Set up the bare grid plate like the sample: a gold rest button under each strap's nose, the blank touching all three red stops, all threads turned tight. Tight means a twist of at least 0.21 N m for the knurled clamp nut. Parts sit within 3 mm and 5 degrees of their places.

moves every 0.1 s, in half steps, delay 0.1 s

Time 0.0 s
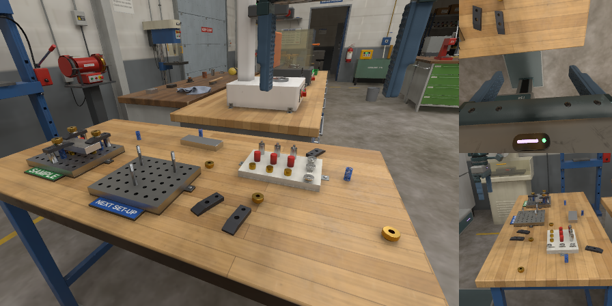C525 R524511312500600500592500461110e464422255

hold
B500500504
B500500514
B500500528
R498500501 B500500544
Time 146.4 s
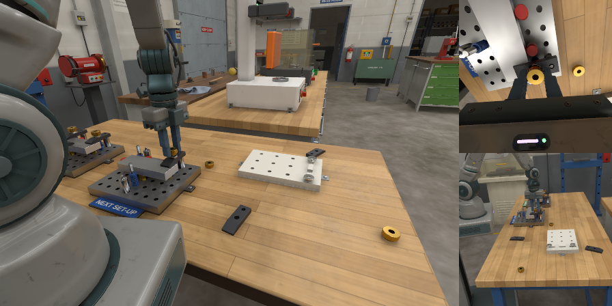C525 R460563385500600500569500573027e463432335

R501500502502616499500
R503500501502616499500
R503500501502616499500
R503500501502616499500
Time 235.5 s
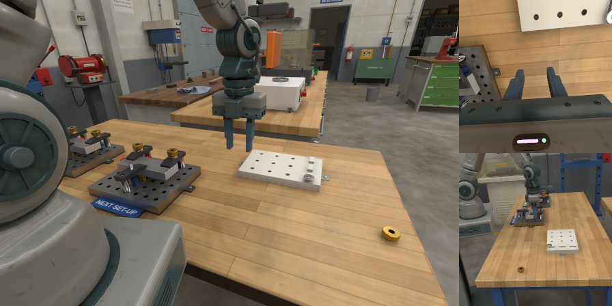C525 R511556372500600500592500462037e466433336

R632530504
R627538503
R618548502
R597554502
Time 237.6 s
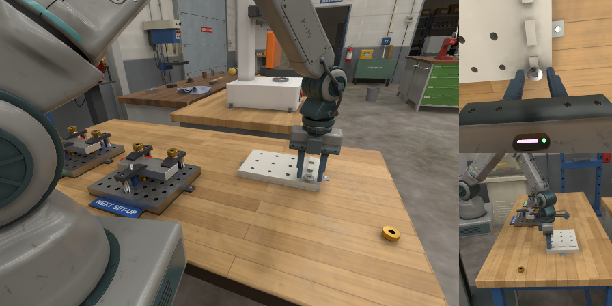C525 R549577373500600500592500462025e494454347

R500500500
hold
R500498500
R500484500
R496466500
R474446499
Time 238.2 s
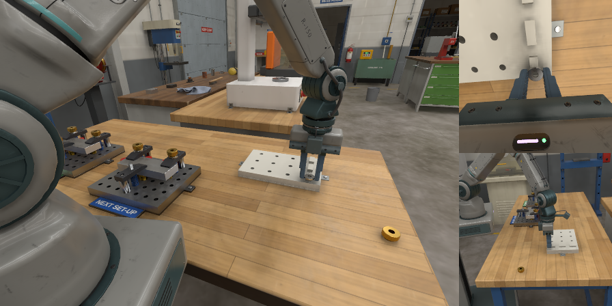C525 R549575373500600500592500462025e492453346

R448436498
R420442498
R403454498
R391468500
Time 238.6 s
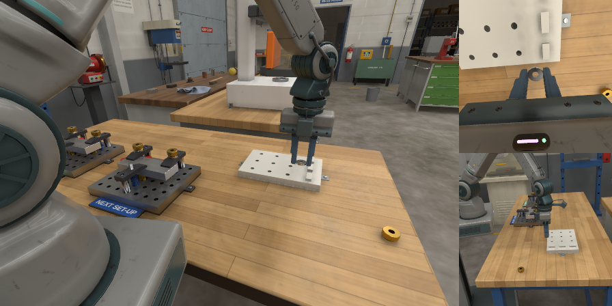C525 R538564372500600501592500462025e480442342

R389474499e424456480
R388480497
R388482497
R388486497
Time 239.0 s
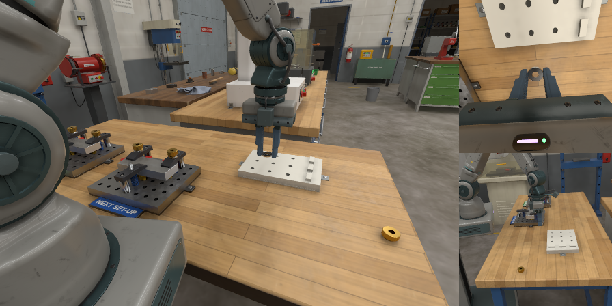C525 R515559372500600500592500462025e466434336

R386488498
R386490498
R386490498
R386492498
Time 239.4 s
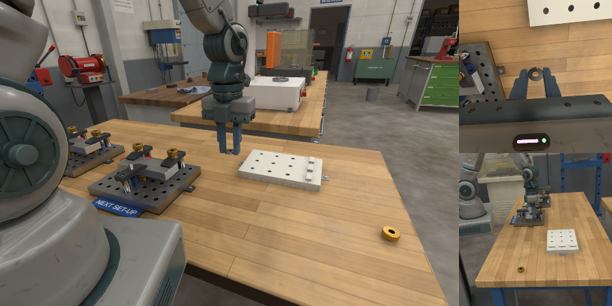C525 R493556371500600500592500462025e455428329

R384496499
R384498499
R387498500
R386500498
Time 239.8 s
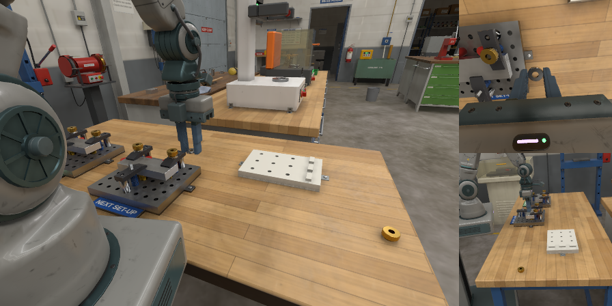C525 R470556371501600500592499462025e446425323

R386504498
R388508497
R395512499
R416518498
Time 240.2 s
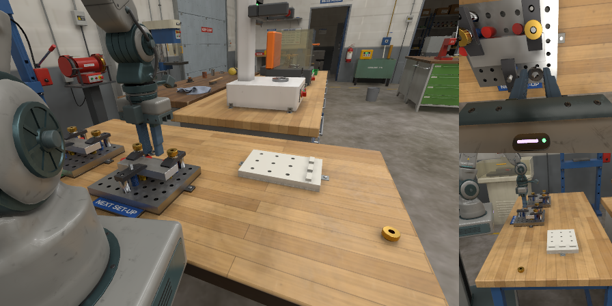C525 R448556370501600500592499462025e439425321

R442522498
R470516501
hold
hold
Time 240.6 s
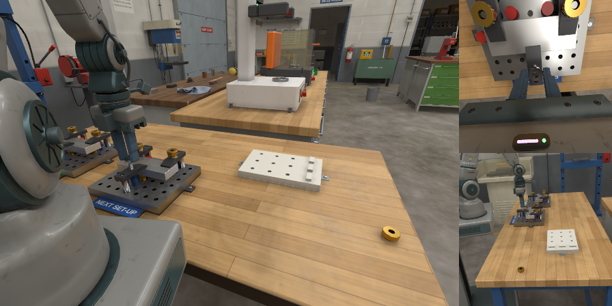C525 R437560370500600500592499462025e435426324

hold
R500500500
hold
R500506500
R503510501
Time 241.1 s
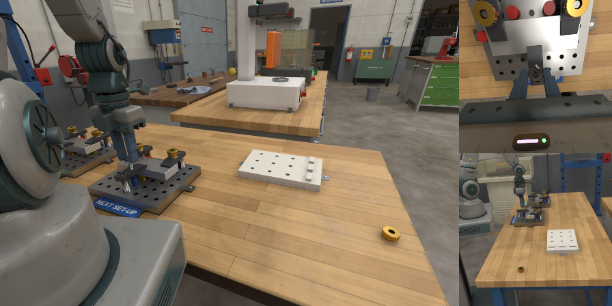C525 R437560370500600500592500462025e435426324

R503512501
R500512500
R499512498
R500510500
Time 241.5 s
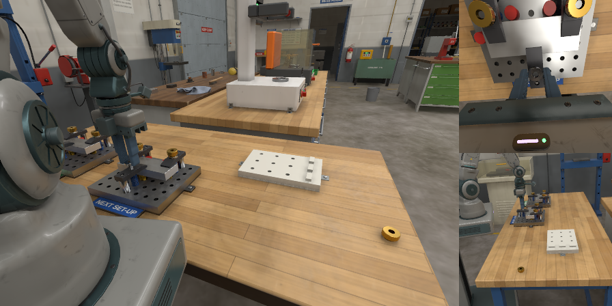C525 R437563370500600500592500462025e435427327

hold
R500502500
hold
hold
R500506500
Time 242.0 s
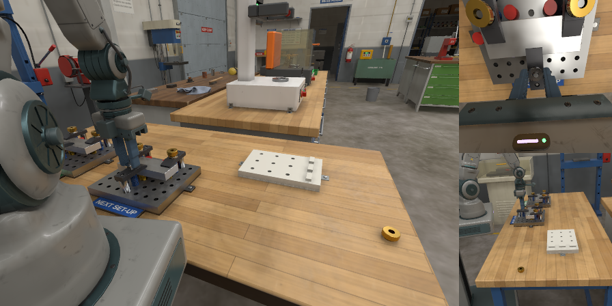C525 R437564370500600500592500462025e435428327

R502512499
R500514500
R500512500500500500510
hold
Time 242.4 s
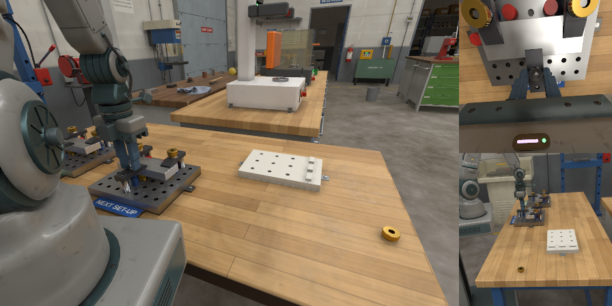C525 R437566370500600500592500462033e434429330

hold
hold
R500496500
R500480500
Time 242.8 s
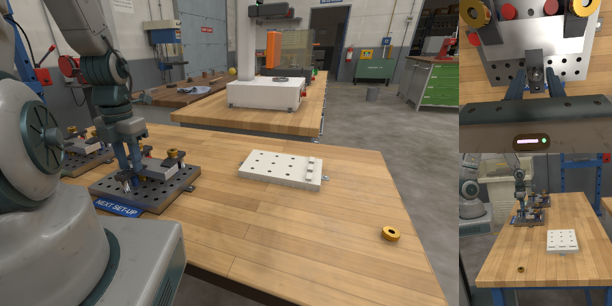C525 R437566370500600500592500462035e434429330

R506462500
R529446498
R558440495500498500503
R595454492
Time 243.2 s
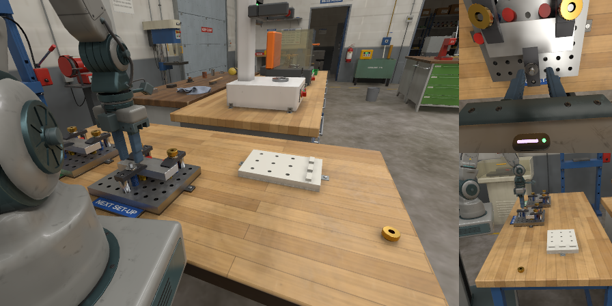C525 R443557370500600500593500462038e439425321

R622476488500498500503
R637494485
R639500482500498500503
R636502476
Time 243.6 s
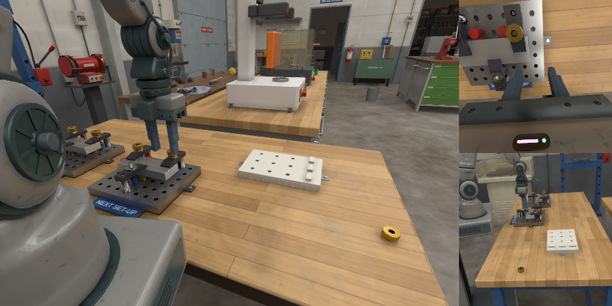C525 R468554367499600500593501464044e447424319

R636504474499498498500e535510525
R635506473499498498500
R634508471499496498500
R635510466
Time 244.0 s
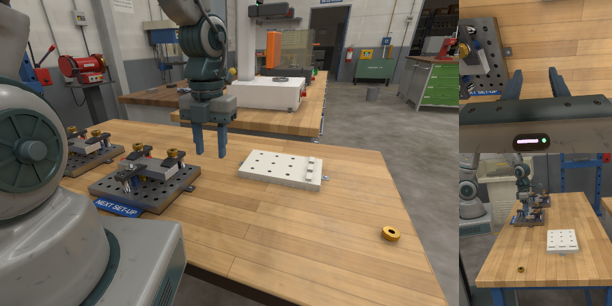C525 R495555362499600500594501465044e456426324

R634512464499498498500
R631512461499498498500
R628514458
R628516454499498498500
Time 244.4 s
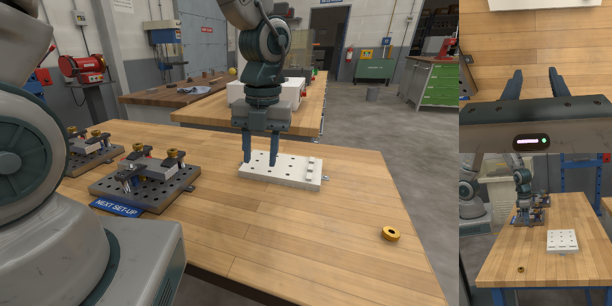C525 R521557355500600500594500467044e470431329

R627518452
R627520450500496500500
R623524447
R622530443
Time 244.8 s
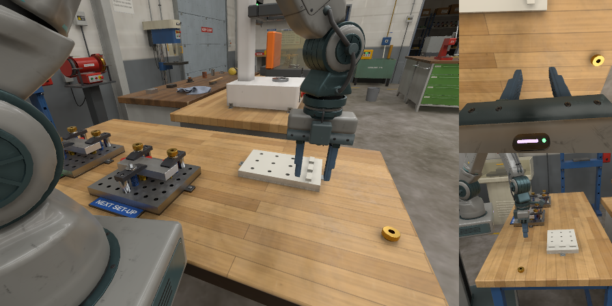C525 R546561345499600500595501469044e487439331

R619534440501498497500
R610542441e585558494
R601550445499498498500e580562491
R572554460e566556492
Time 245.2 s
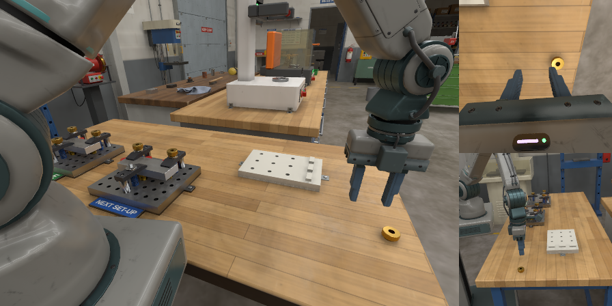C525 R569570334499600500595501470044e505450330

R544550475e548542492
R517532489e523522498
Re508508499
hold
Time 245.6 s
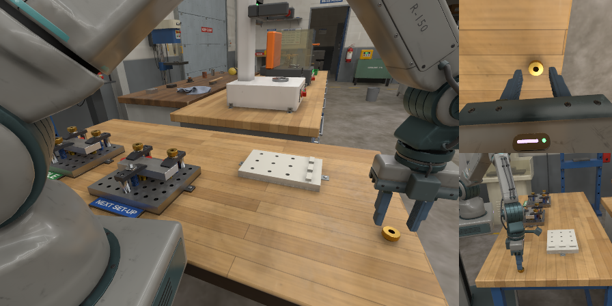C525 R575577330500600500595500470044e511457328

hold
hold
R500514500
R502530499
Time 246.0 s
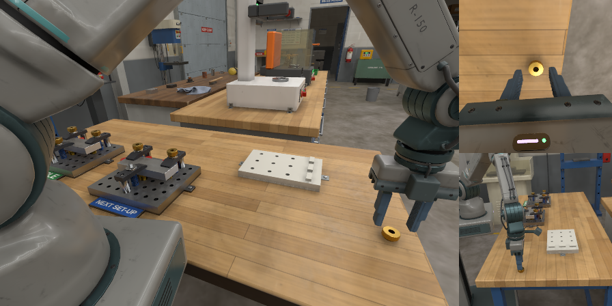C525 R574577330500600500595500470044e511457328

R502538499
R500532500
R498518501
R500508500
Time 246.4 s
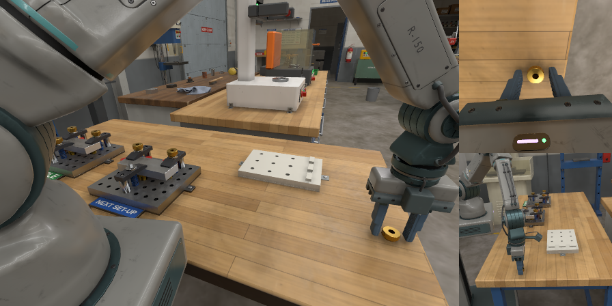C525 R575583330500600500595500470044e514460329

hold
R500500500500500500460
R500498500500500500460
R500498500500500500460
